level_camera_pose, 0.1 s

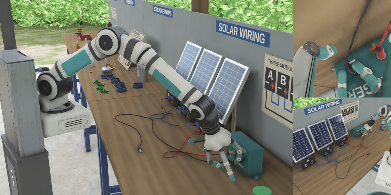R 280 670 1270, 41 91 11, 87 -42 24, 43, tips 0 -29 147, 113 -37 129, 17 23 147, -18 24 147, -111 -36 131. Base. Camera 719, -1 31 95, 100 3 0
R570668568541591511587458524043t500500500i500500500m500500500r500500500l500500500 B500500500

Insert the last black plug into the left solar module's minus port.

R566665567537593509590462523043t500499500m500501500r501499500l497499497
